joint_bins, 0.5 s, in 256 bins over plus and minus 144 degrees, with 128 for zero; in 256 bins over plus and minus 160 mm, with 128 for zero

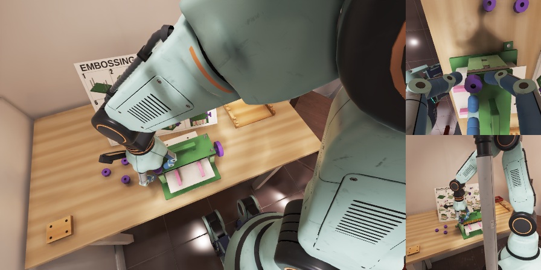R joints -42 4 124 -11 44 87, 260 238 134, 0 0 -100, 79 -61 0, 38, tips 0 -27 147, 23 13 147, -23 13 146. Torso joints 189. Base. Head -22 60. Camera 39 185 642, 46 -19 -87, -37 -93 0

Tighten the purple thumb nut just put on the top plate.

128 128 128 128 128 71 68 128 128 128 128 128 128 128 128 128 128 128 128 128 128 128
